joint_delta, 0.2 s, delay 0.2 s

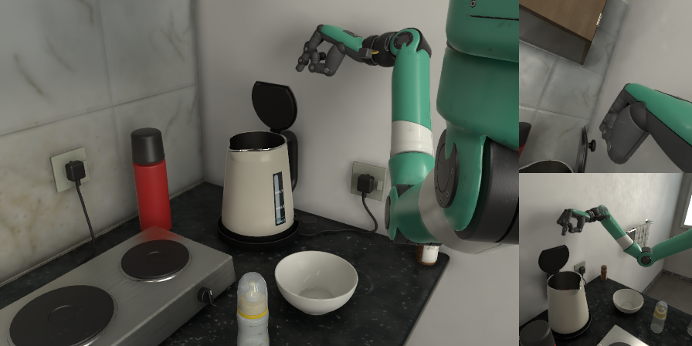R joints 34 52 85 60 -71 -21, 832 -230 451, 63 42 -66, 71 5 71, 0, tips 29 55 100, 26 59 153, 9 54 93. Camera -142 348 648, 83 -39 -39, -43 -90 -1

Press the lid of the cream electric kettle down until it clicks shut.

R485474459510543443500t501501500i500500500m500500500
